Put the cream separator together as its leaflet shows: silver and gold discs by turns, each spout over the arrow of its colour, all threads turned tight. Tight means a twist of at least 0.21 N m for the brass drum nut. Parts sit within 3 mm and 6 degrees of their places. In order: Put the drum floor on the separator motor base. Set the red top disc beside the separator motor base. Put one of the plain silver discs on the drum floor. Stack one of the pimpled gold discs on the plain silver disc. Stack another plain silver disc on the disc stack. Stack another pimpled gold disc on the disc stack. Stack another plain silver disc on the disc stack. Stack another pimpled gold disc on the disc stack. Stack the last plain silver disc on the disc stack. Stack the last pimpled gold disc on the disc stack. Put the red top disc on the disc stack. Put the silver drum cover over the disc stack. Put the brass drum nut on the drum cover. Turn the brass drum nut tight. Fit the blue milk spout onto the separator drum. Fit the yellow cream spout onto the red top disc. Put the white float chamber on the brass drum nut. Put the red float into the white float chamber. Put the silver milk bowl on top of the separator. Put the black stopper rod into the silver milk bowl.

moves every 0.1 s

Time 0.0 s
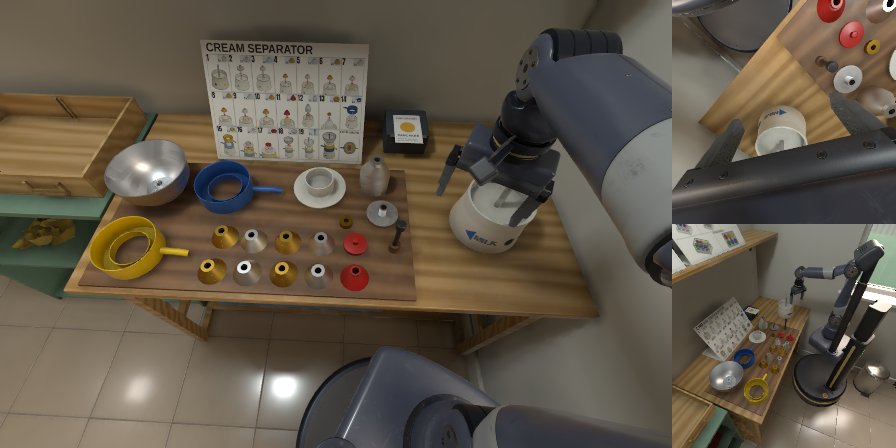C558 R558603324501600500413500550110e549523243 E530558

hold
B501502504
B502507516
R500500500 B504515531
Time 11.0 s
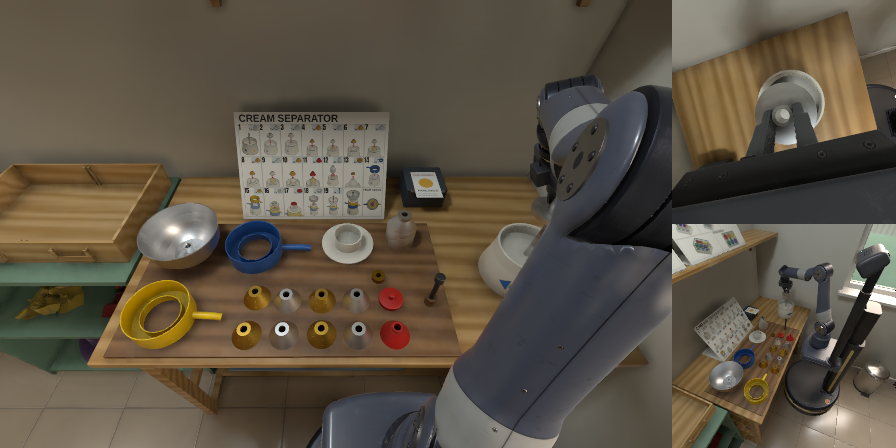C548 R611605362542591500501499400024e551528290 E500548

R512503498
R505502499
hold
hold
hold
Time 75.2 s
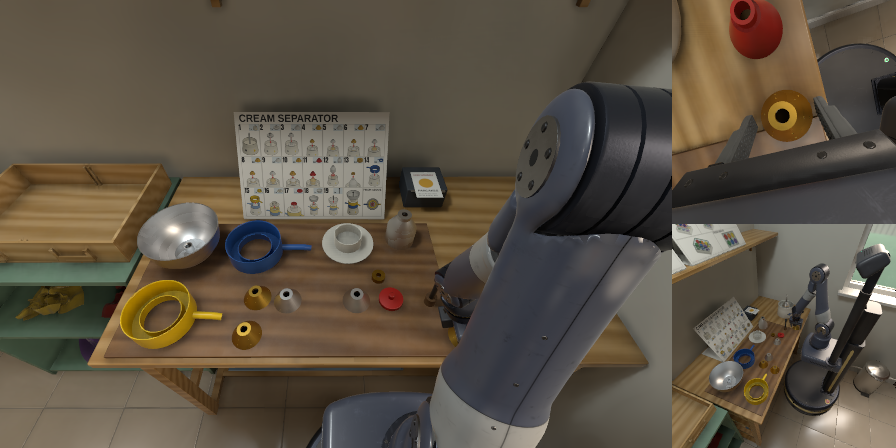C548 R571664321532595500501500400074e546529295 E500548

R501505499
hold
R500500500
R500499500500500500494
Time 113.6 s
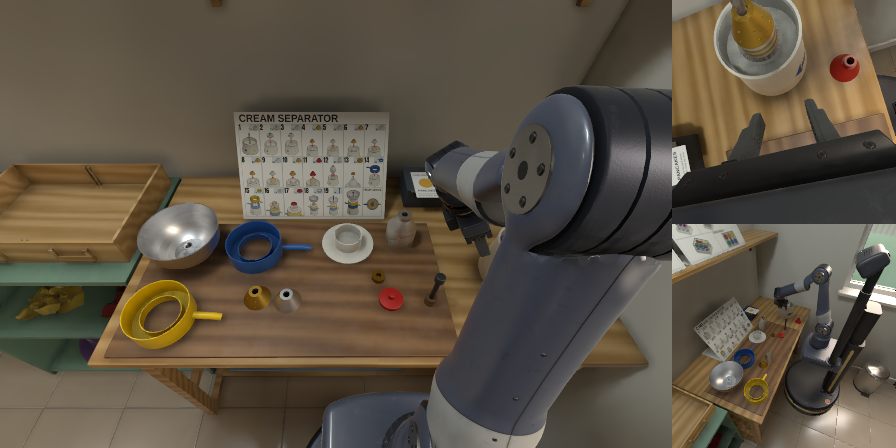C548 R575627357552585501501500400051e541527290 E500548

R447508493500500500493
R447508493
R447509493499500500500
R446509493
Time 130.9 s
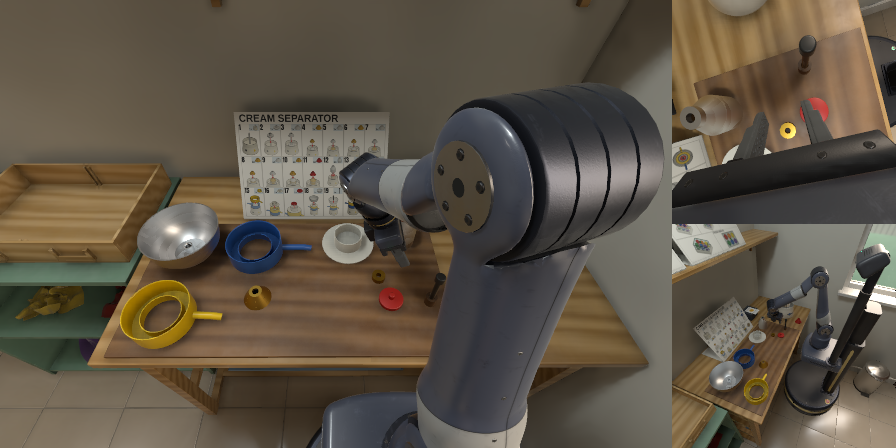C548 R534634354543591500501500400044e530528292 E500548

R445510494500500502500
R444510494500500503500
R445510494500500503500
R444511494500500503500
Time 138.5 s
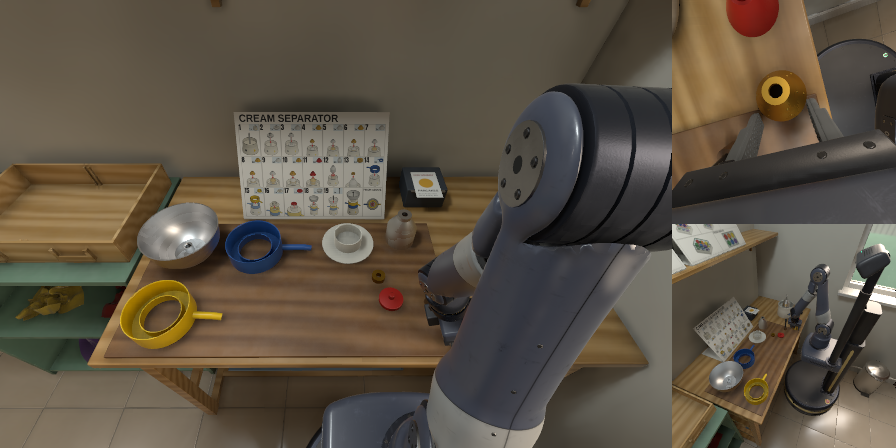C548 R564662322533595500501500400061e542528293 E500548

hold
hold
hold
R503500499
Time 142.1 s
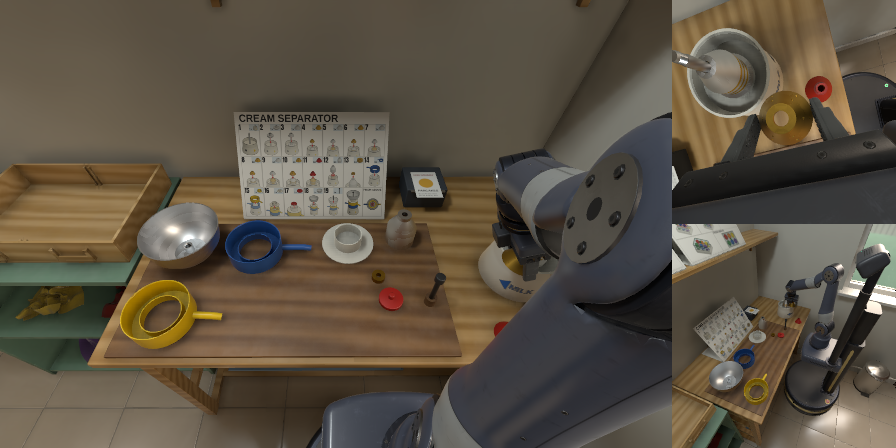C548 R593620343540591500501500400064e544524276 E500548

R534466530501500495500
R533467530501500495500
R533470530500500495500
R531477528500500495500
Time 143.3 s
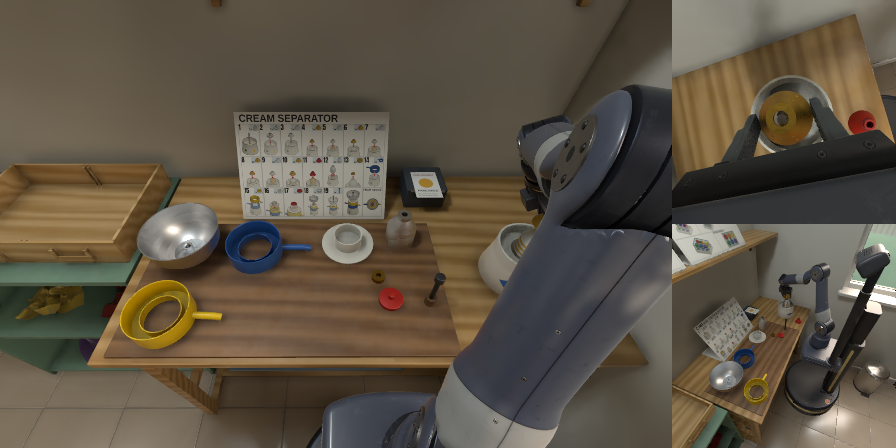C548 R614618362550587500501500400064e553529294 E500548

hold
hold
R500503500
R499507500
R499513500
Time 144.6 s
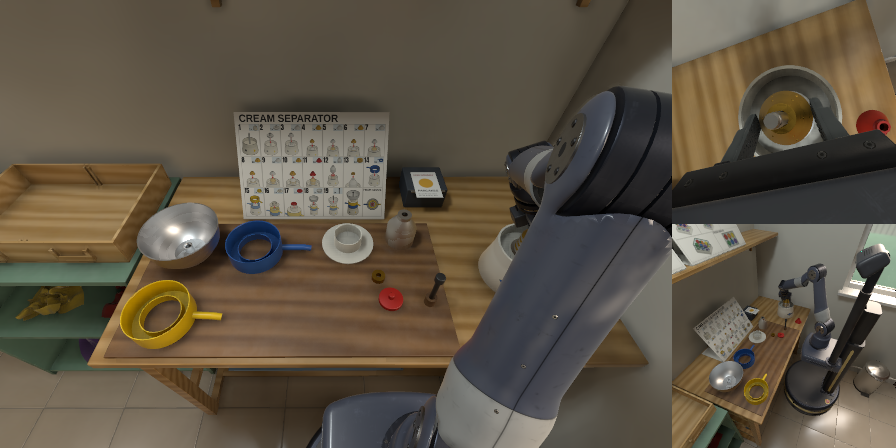C548 R614630362550587500501500400064e556532300 E500548

R500500499500500500510
hold
R500500500
hold
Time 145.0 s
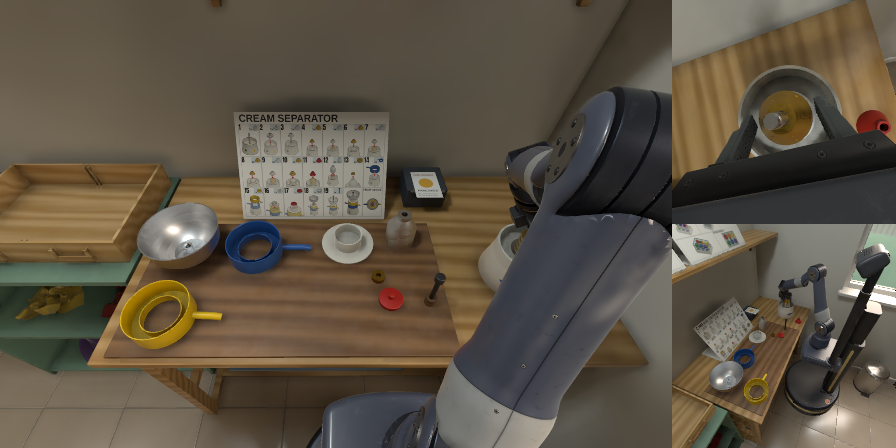C548 R614630362550587500501500400074e556532300 E500548

R500496500
R500490499
R499478498
R499464497500500501500
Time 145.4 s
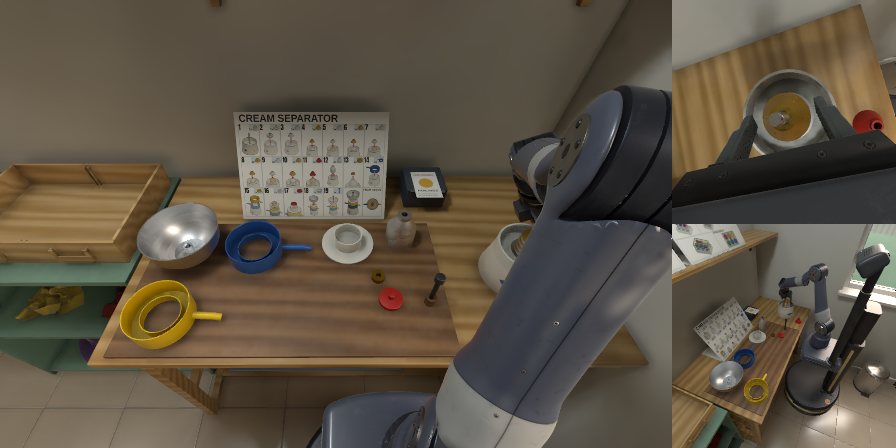C548 R613623362550587500501500400074e555531297 E500548

R497458493500500503494
R494459485500500506500
R490470475500499509500
R486486466500499513494
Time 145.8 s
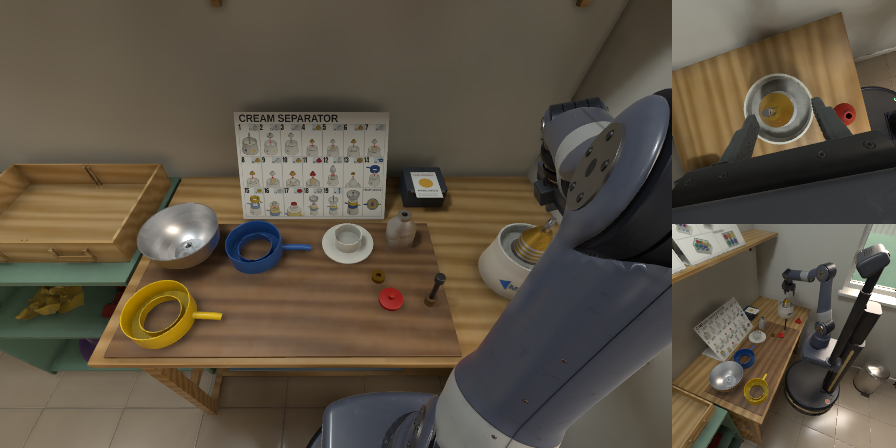C548 R610609354540592501502500400064e551526286 E500548

R482500459500500516500
R480509454500500517494
R480516453500499518500
R480522455499499517494
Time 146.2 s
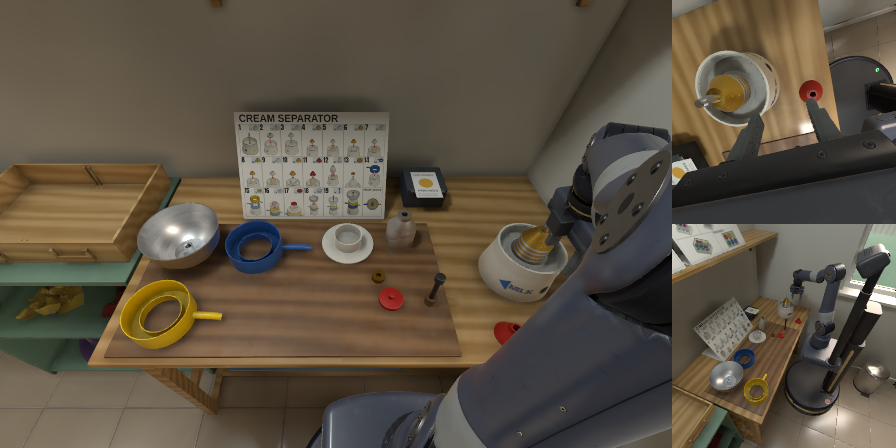C548 R602614335516599501503501400052e546524274 E500548

R483529462499500515500
R487536472499500511494
R492542481499500507500
R496544489500500504495
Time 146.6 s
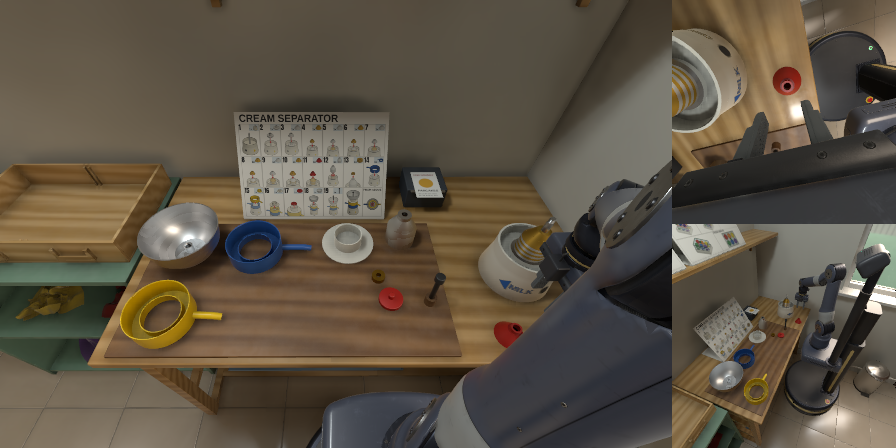C548 R597630324501600500503500400040e548524273 E500548

R498543495500500502500
R499543497
R500536499
R500524500
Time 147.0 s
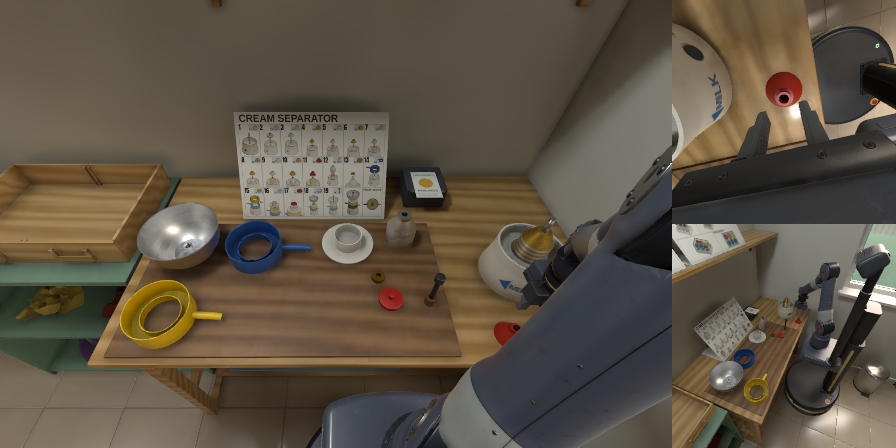C548 R597647323500600500503500400039e557526282 E500548

R499513500
R500505500
hold
hold
hold
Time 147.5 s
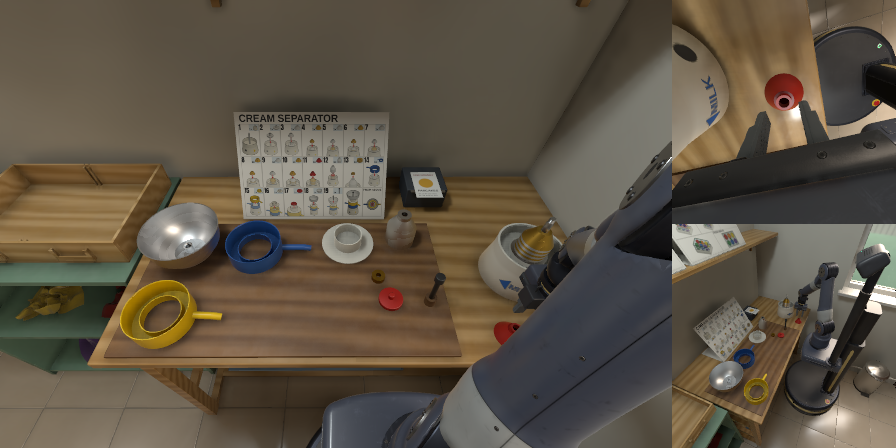C548 R597649323500600500503500400039e559527284 E500548

R500504500
R501509499
R501515499
R500518500
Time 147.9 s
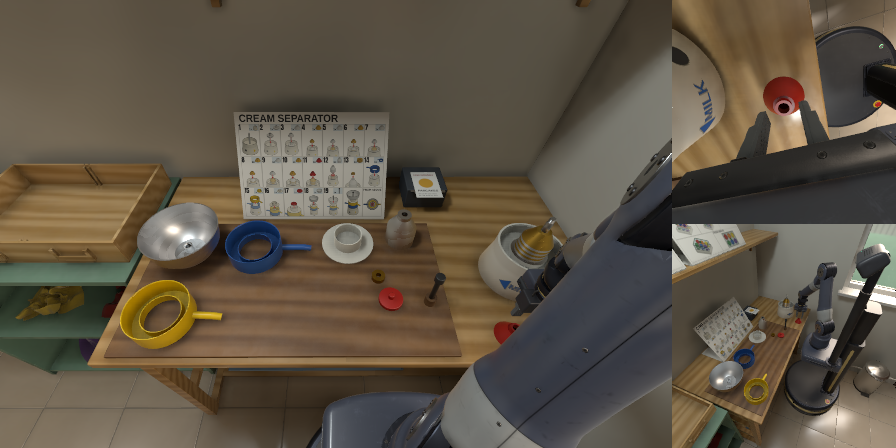C548 R597654323500600500503500400039e561528286 E500548

R500516500
R500510500
hold
R499501500
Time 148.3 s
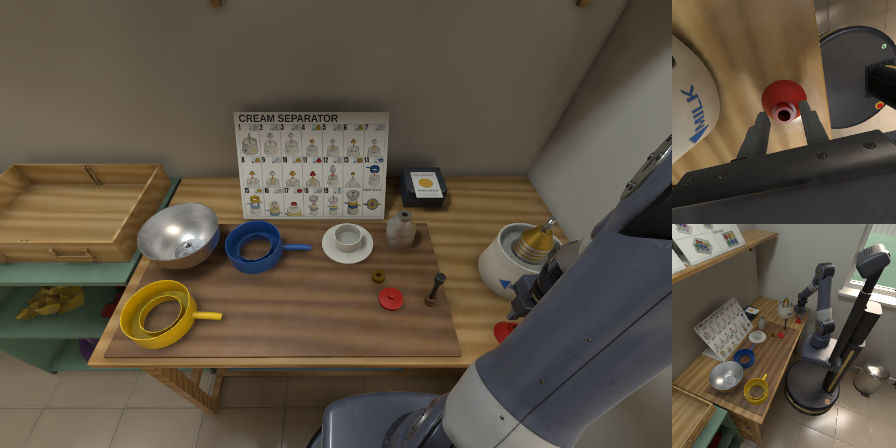C548 R597658323500600500503500400039e564530289 E500548

hold
R500500499500500500492
hold
R500500500500500500492
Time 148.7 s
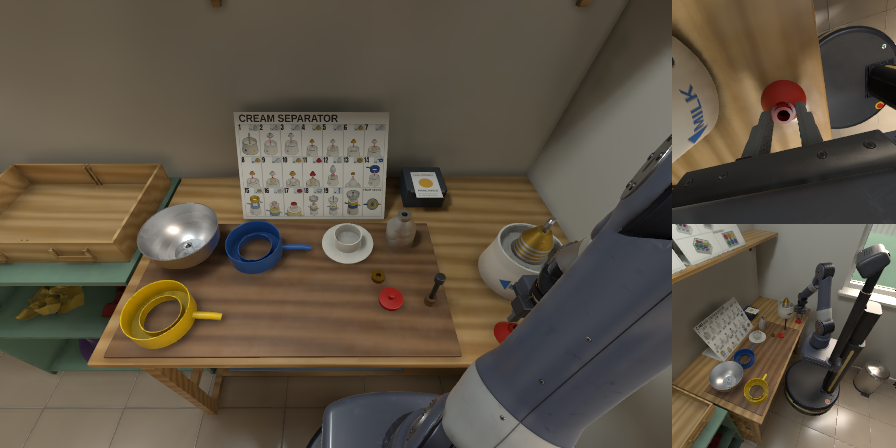C548 R597658323500600500503500400028e564530289 E500548

R500500500500500500492
R500500500500500500492
R500500500500500500492
hold
R500499500500500500492
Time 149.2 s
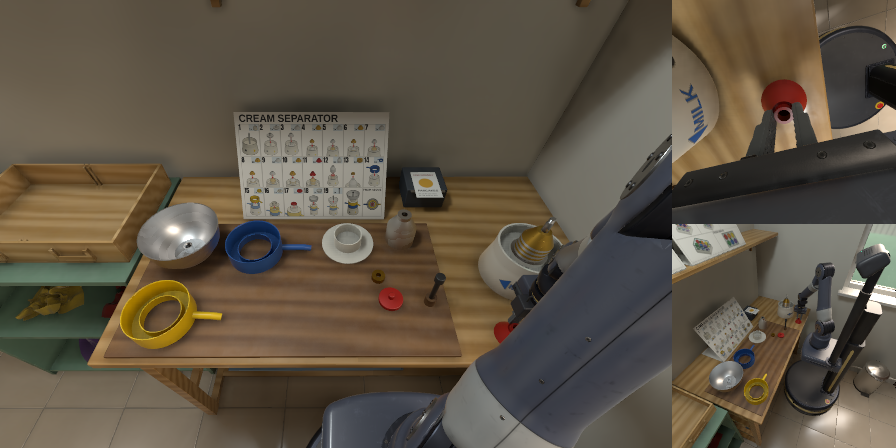C548 R597658323500600500503500400023e564530289 E500548

hold
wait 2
R500494500
R500486500
R500472500
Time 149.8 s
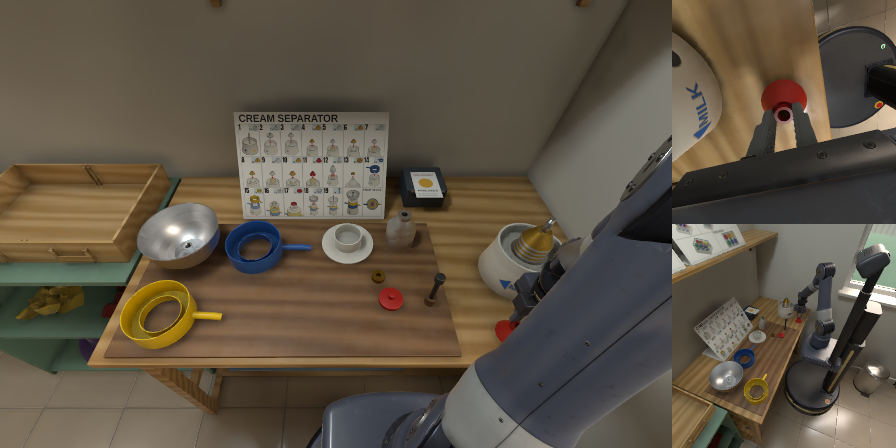C548 R597655323500600500503500400023e562529287 E500548

R500460500
R501452502
R502449504
R504448509
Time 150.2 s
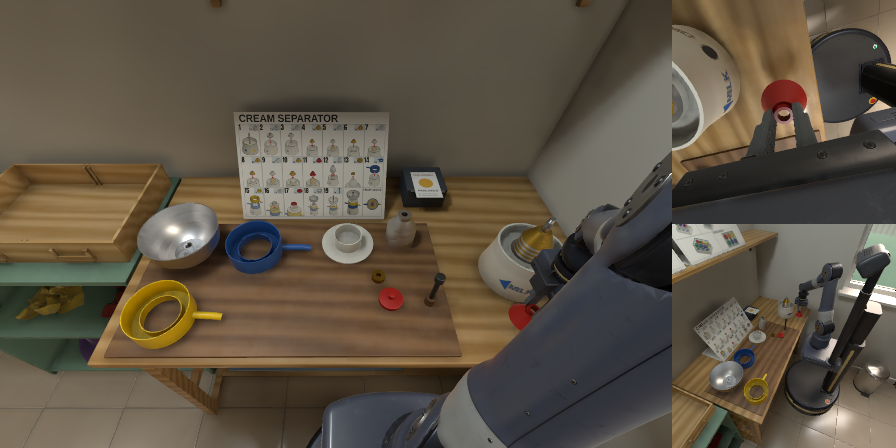C548 R597635324500600500503500400023e552525277 E500548

R506450515
R510453524
R512458531500499501500
R514464536
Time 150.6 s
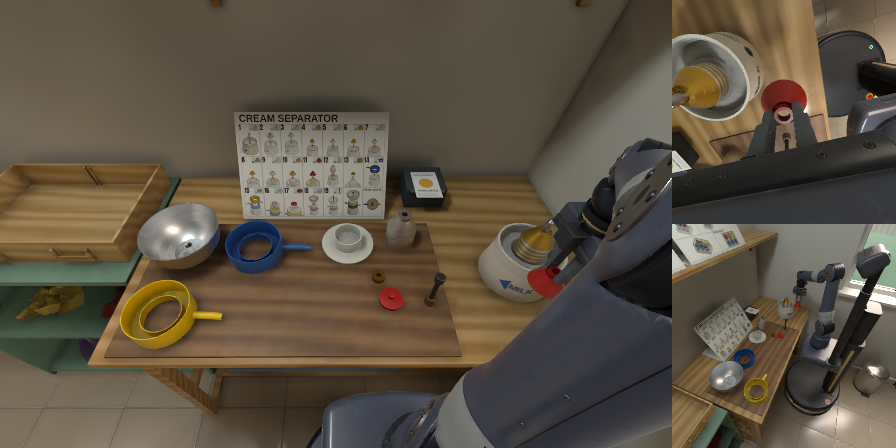C548 R601615333500600500504500400023e550524276 E500548

R516468539500499500500
R517469540
R517470540
R516475538
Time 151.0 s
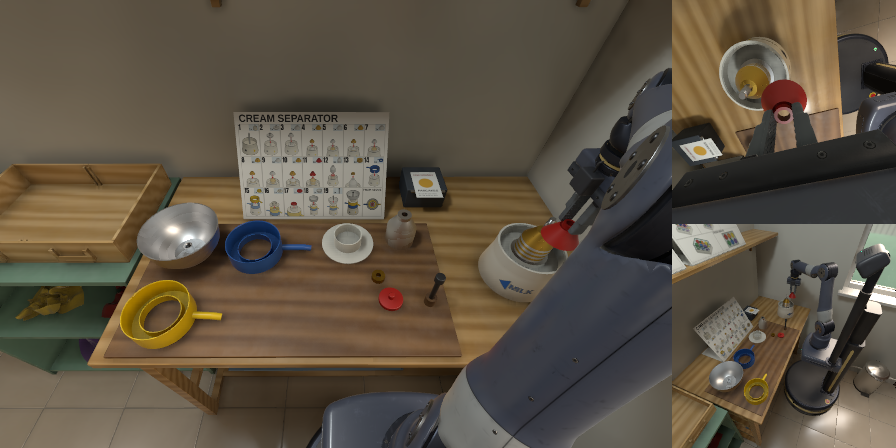C548 R608600350500600500504500400023e557527286 E500548

R514483535500499500500
R510498526
R507512517
R504523509501500500500
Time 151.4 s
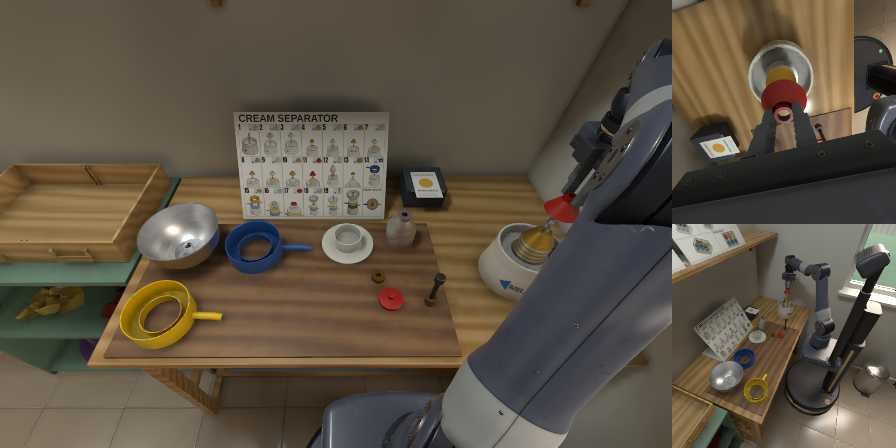C548 R612598362500600499505499400023e563532295 E500548

R501528503
R500524500
R500517499
R500509499
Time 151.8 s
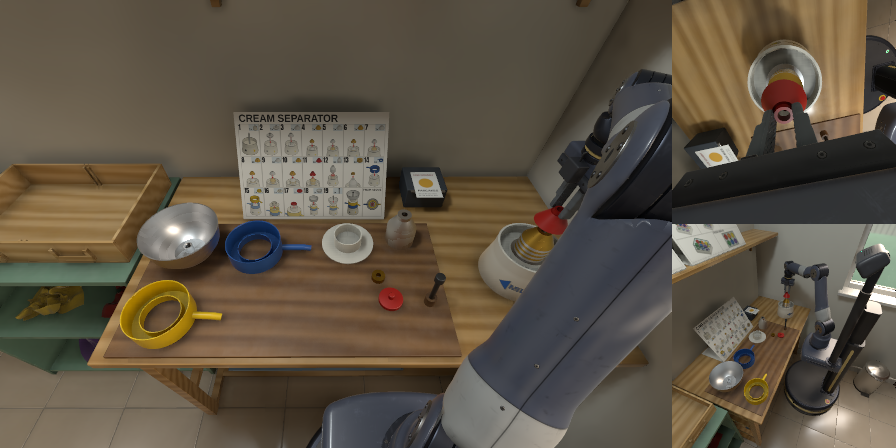C548 R613609363500600500505500400023e564533297 E500548

hold
hold
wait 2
R498501498
R497504498
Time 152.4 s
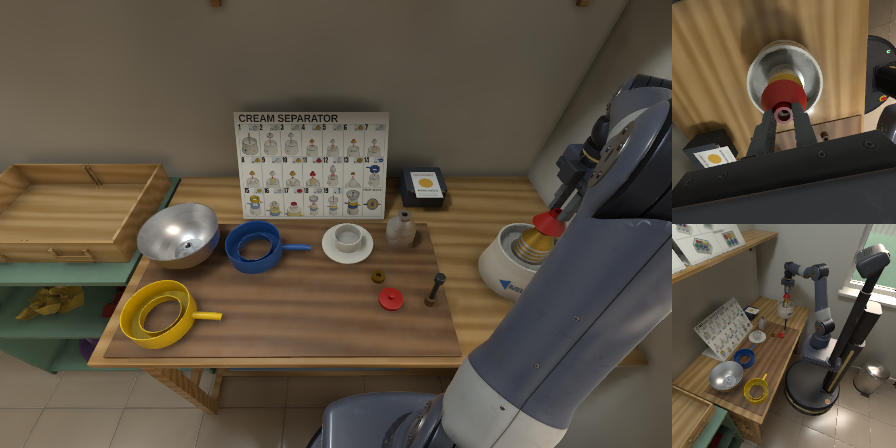C548 R612610362500600500505500400023e564533297 E500548

R498509498
R500515499
R500518499
R500518500
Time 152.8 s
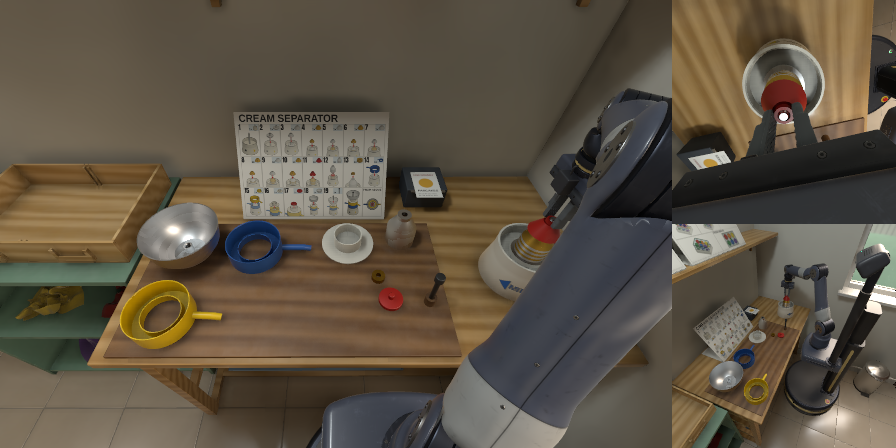C548 R612615362500600500505500400023e564534298 E500548

R500513499
R500508499
R500503499
hold
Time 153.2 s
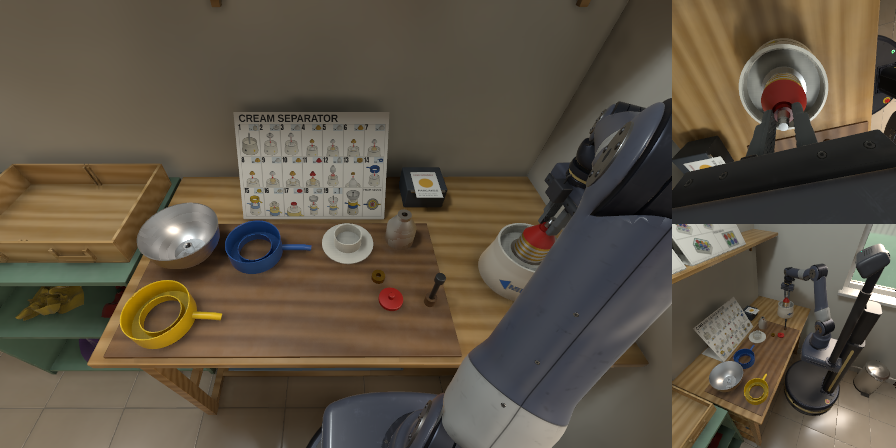C548 R612620362500600500505500400023e565534299 E500548

hold
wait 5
R499499499500500500514
hold
hold
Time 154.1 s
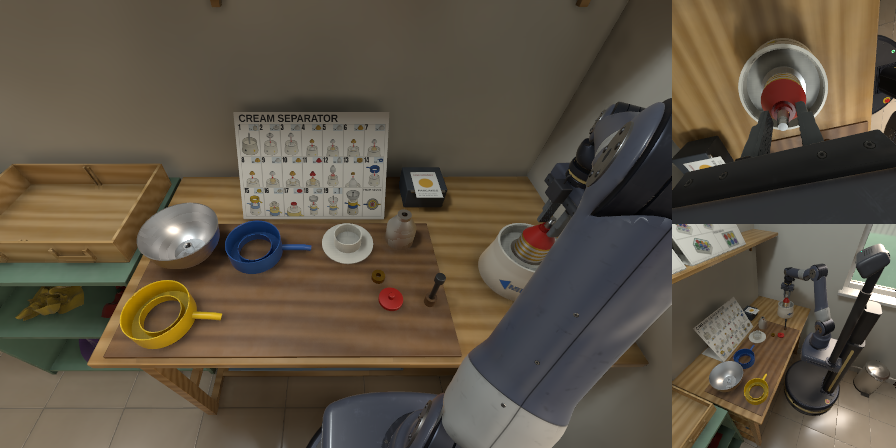C548 R612620362500600500505500400036e565534299 E500548

R500500499
R500497499
R500492499
R497489501
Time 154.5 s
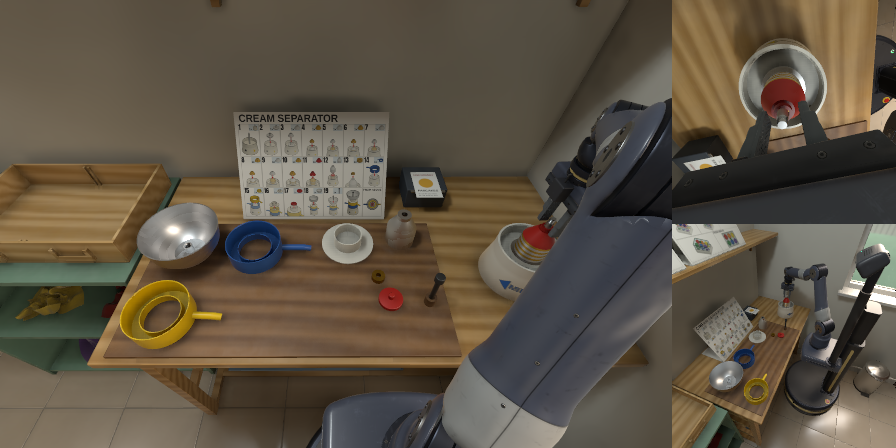C548 R612618362500600500505500400037e565534298 E500548

R492491503500501502500
R483495507500502504515
R471499512500503506500
R460503516500504508500
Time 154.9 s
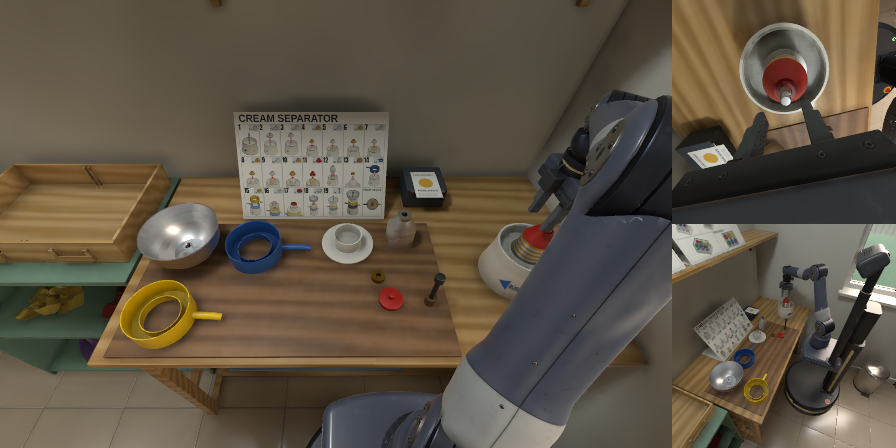C548 R604616365495600500503500400048e563534299 E500548

R455507518500505510500
R452509520500505511500
R452509520500505511500
R451510521501505511500
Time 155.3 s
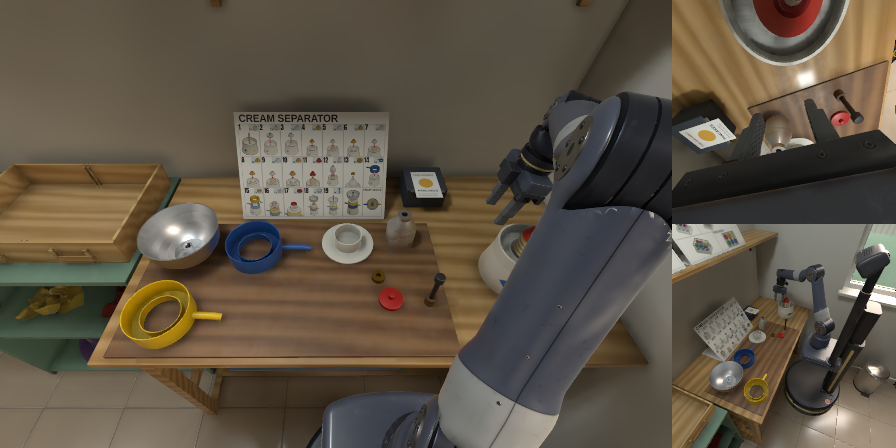C548 R584620374480598501495500400052e560535303 E500548

R451510521501505511500
R451510520501506511500
R452509520502506511500
R452509521502505511500
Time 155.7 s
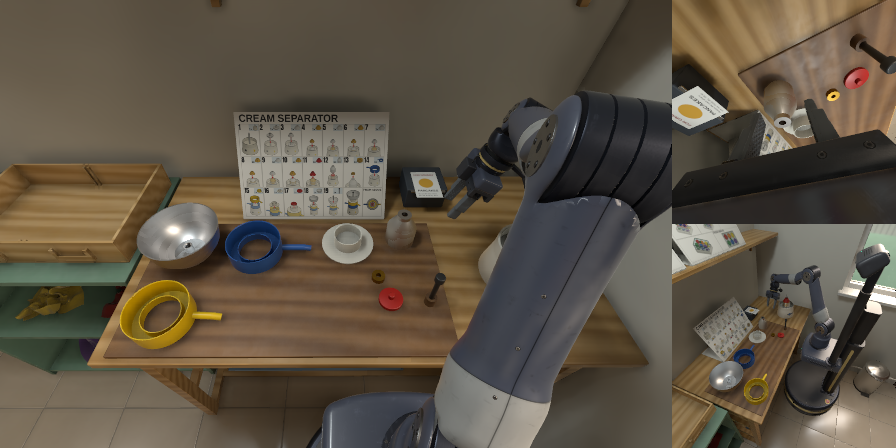C548 R563624382465593504487500401052e556537308 E500548

R454510521502505510500
R458510518502505509500
R467509514502504507500
R479509509502503505500
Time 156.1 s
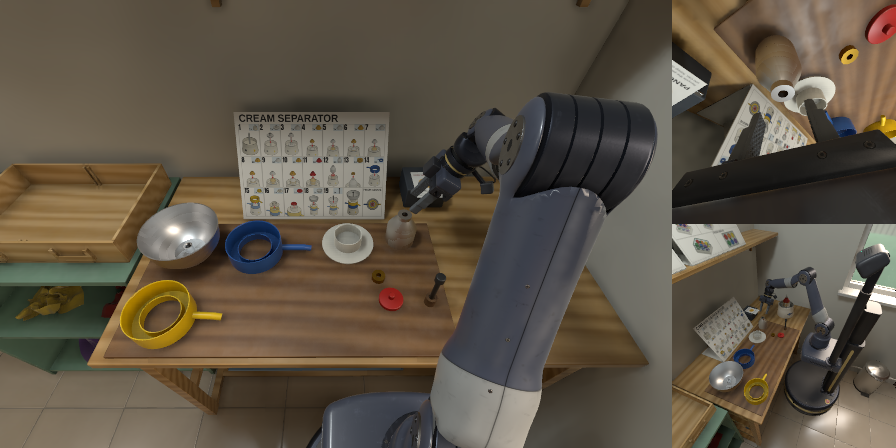C548 R545629390453588509481500402052e553539314 E500548

R490508504501501503500
R497505501
hold
hold
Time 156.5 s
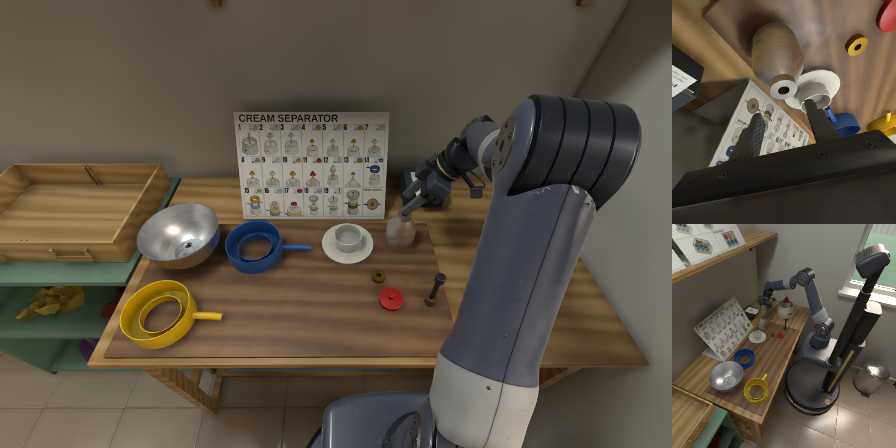C548 R542631392451587510480500402052e553540315 E500548

hold
R500504497
R499509495
R499514495
R499518497
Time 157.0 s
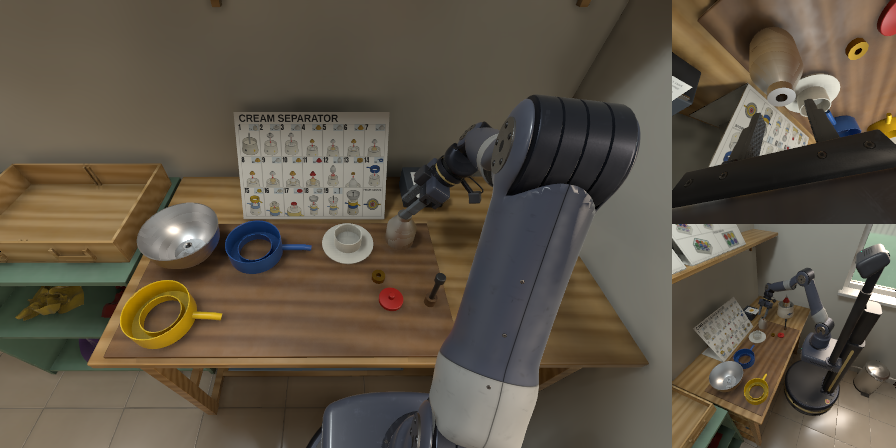C548 R542635390451587510480500402052e553541316 E500548

R500515498
R500510498
R500505499
hold
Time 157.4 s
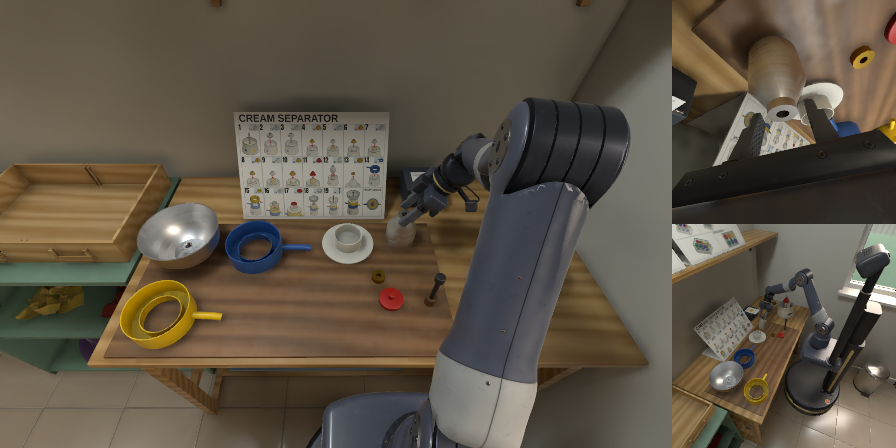C548 R542640390451587510480500402052e553542318 E500548

hold
R501498499500500500460
R501499499500500500460
R500499499500500500460
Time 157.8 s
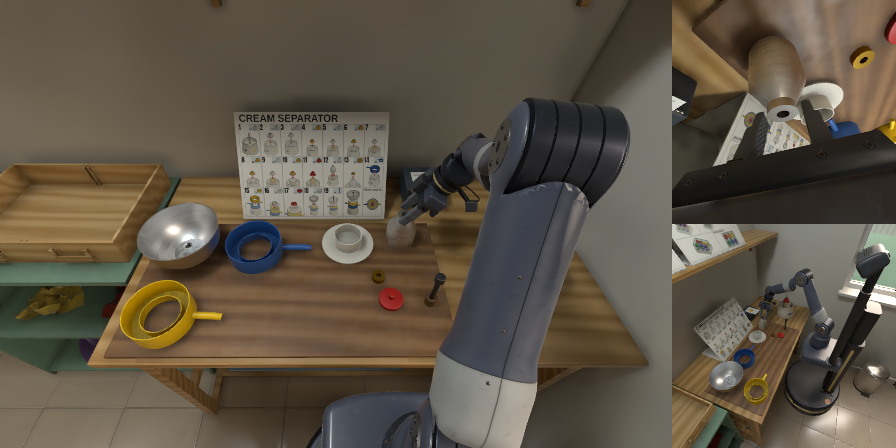C548 R542640390451587510480500402040e553542318 E500548

R500499499500500500460
hold
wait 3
R500493500
R501484499
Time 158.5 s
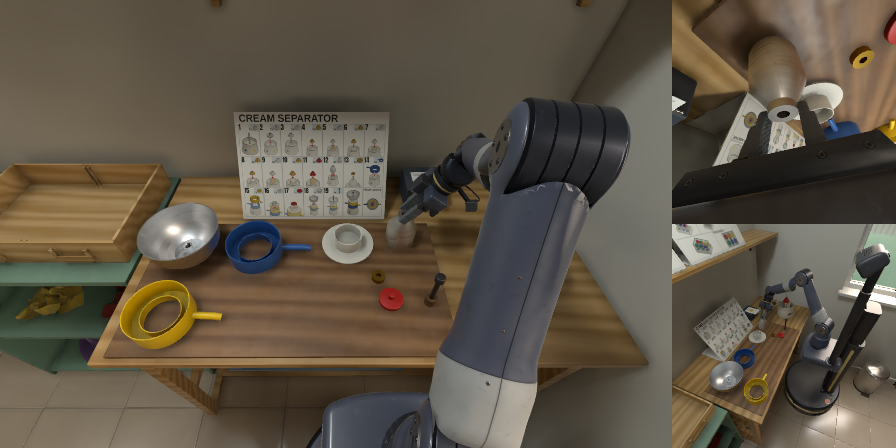C548 R542639390451587510480500402036e553542317 E500548

R506472497501501500500
R512462494
R522456491500502500500
R530457488500503500500
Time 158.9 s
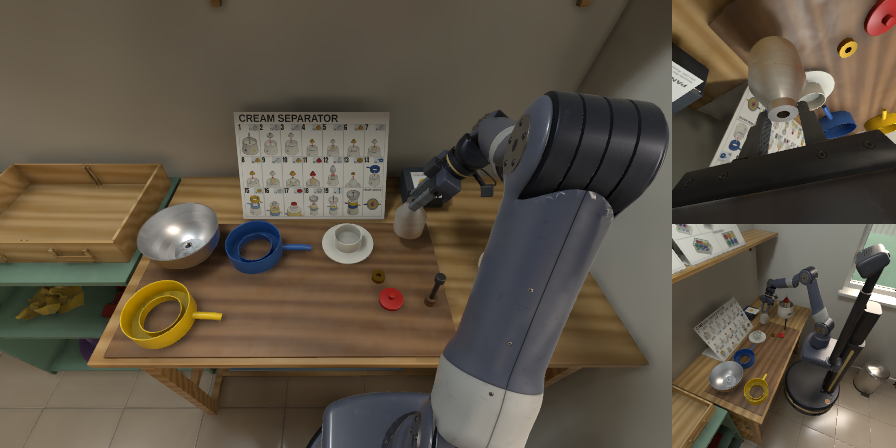C548 R547625388452587511478500402036e554537310 E500548

R537461485500504501500
R540465483500504501500
R541468482500504500500
R542468482500505500500
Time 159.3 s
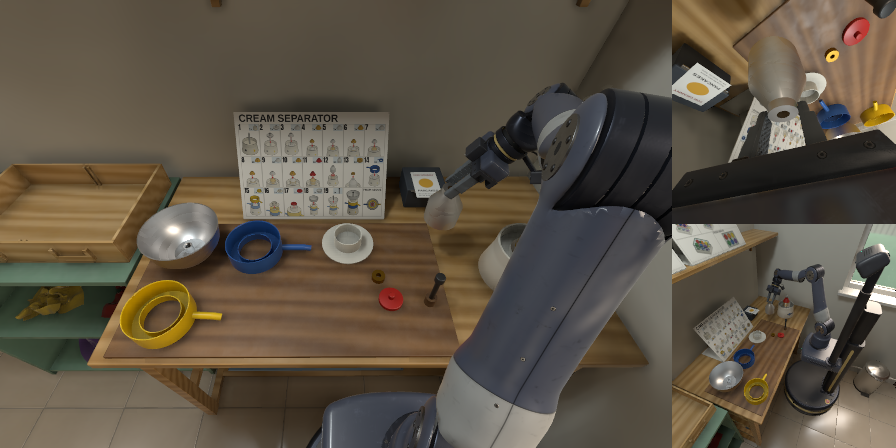C548 R564609381452586514472500404036e558533302 E500548

R542469482500505500500
R542469482500504500500
R542470482500504500500
R543469482500505500500
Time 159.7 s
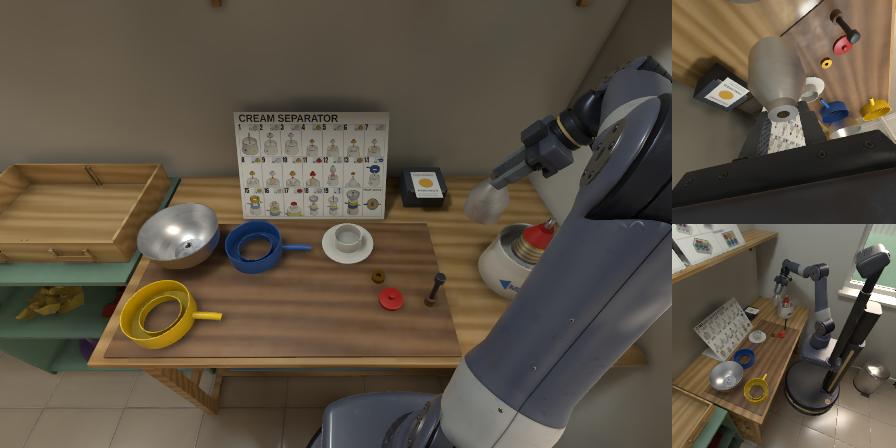C548 R582596374453586518465500406036e562532296 E500548

R542470482500505500500
R542471483500504500500
R542475483500504500500
R539482484500504500500
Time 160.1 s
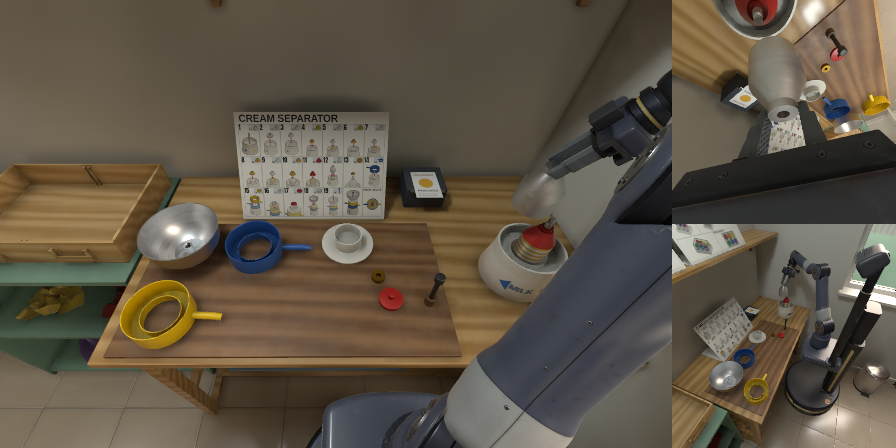C548 R601583367454586521458500409036e569534295 E500548

R531495486500503500500
R522508490500502500500
R511521495
R504529498500501499500
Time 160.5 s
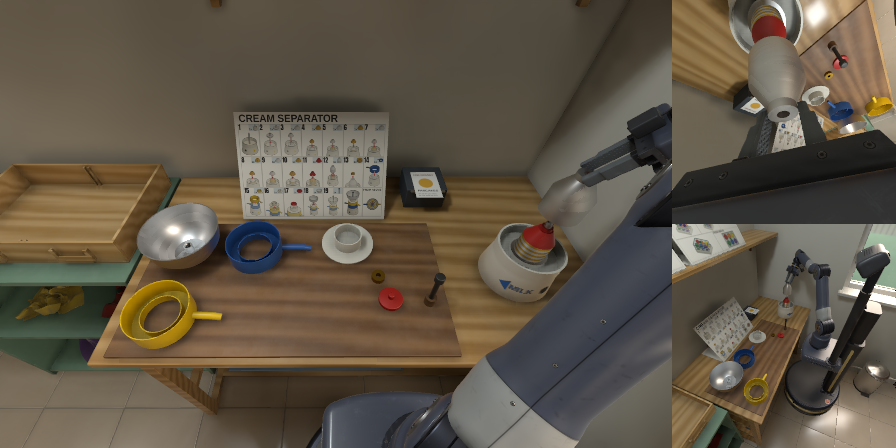C548 R611586363455586522455500410036e575536295 E500548

R500531499
R499532499
R499533499
R499531499
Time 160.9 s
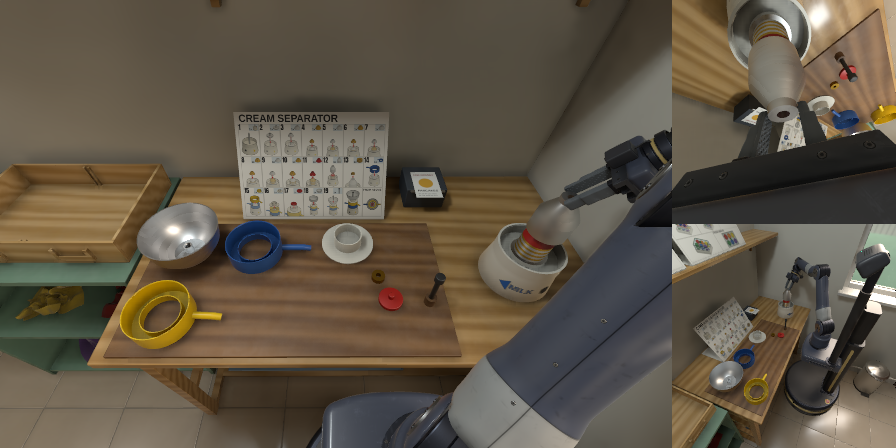C548 R611601363455587523455500411036e575537295 E500548

R500524499
R500517499
R500508499
hold
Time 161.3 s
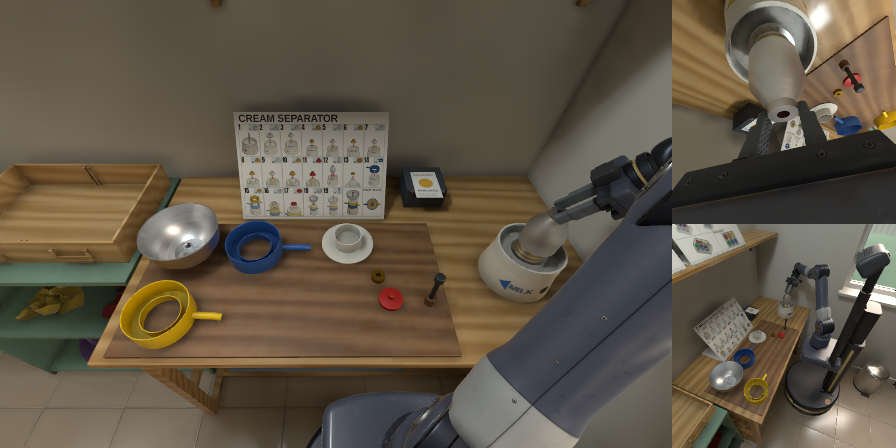C548 R611609362455587522455500411036e576538296 E500548

hold
R499500500
R498503501
R498507501
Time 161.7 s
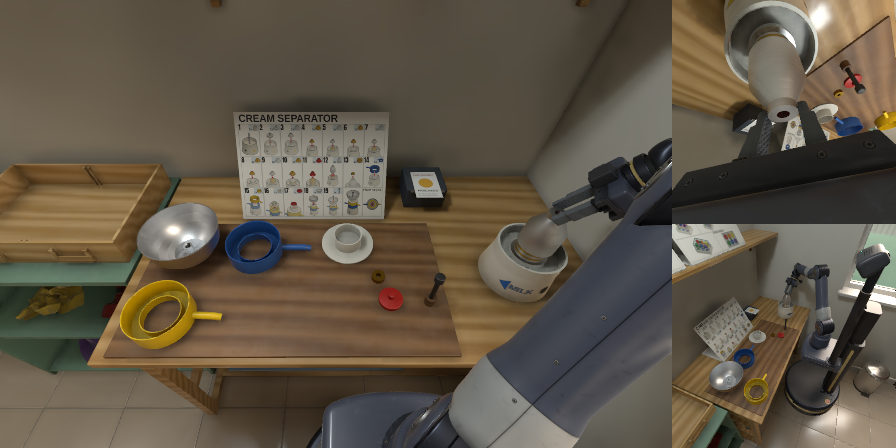C548 R611610363456587523455500411036e576538296 E500548

R498509501
R499511500
R499512499
R500510499
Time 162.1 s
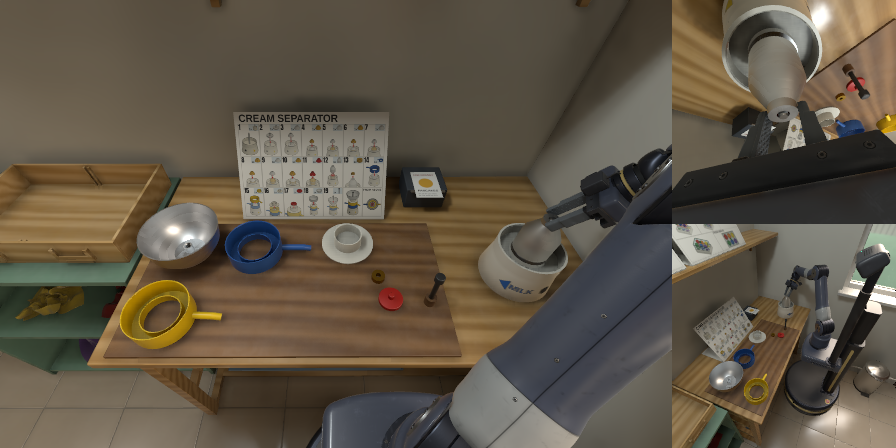C548 R610615363455587522455500411036e577539297 E500548

R500507499
hold
hold
hold
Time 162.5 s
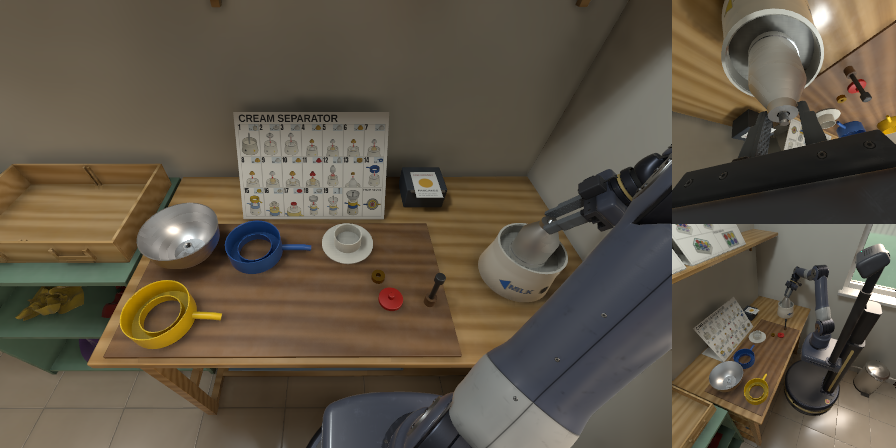C548 R611617363456587523455500411036e578539298 E500548

R500499500500500500514
hold
hold
R499500499
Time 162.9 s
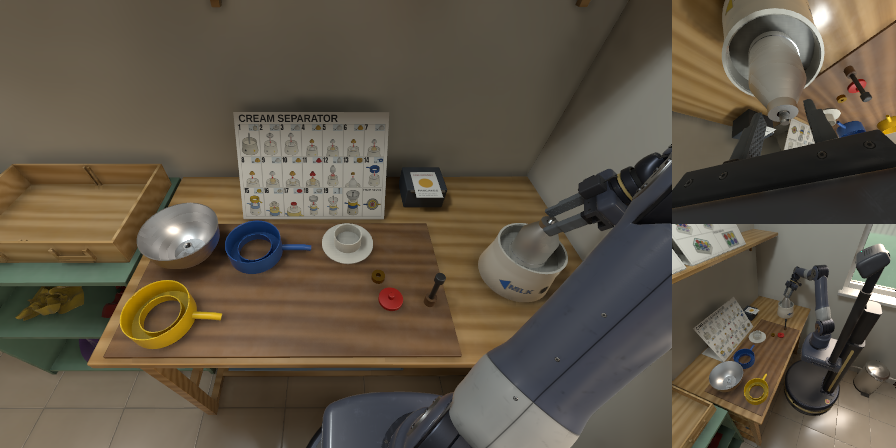C548 R611617363455587522455500411050e578539298 E500548

R499496499
R499489499
R496485500
R489485499499501498500
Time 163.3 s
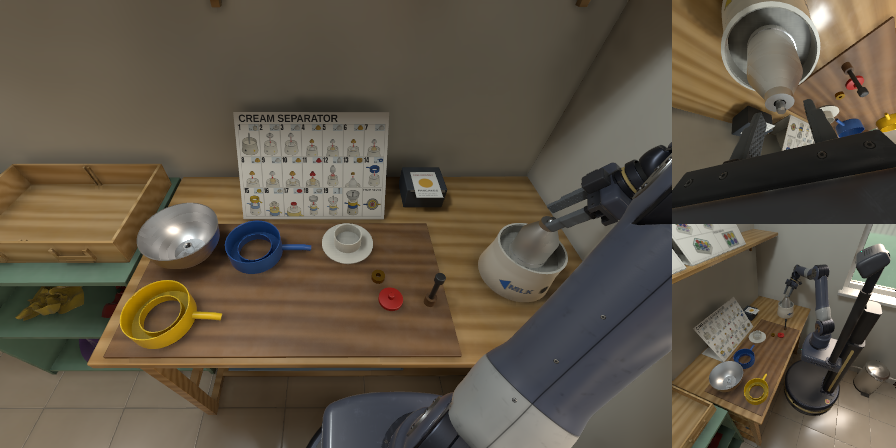C548 R609612363456587522455500411050e576538297 E500548

R477492499498501496496
R464503498497501495500
R456514498496502494500
R452520497496502492500
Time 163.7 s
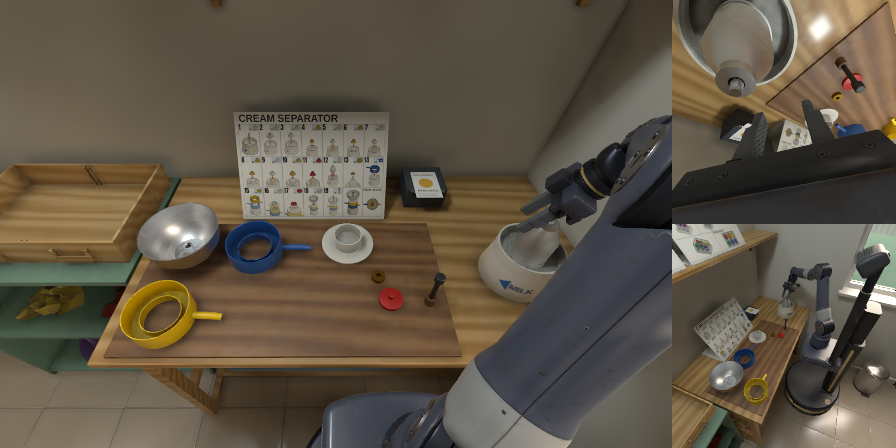C548 R594615362464591519452500412046e566532293 E500548

R451523497496502492500
R451525497496502493500
R451525497495502493500
R452525497495502493500
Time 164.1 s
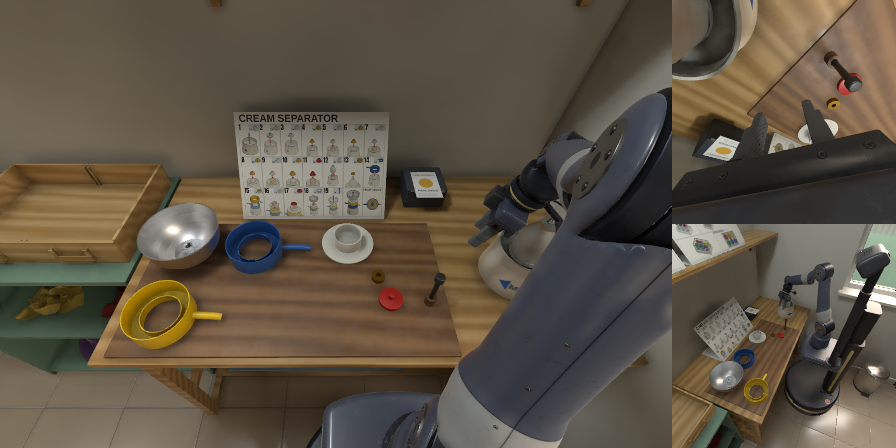C548 R573626361475596514450500413046e554528290 E500548

R451525497496502492500
R451525496496502492500
R451525496495502493500
R452525497495502494500
